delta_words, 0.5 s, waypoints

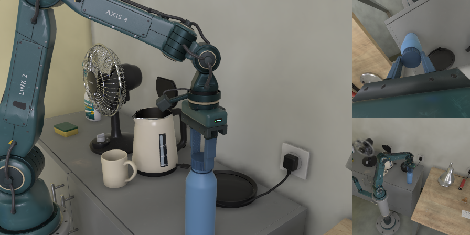R 56 321 643, 0 100 0, -44 0 90, 46. Camera 536, 0 33 94, 100 0 0

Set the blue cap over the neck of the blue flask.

R right 0 tipaway 0 open 20
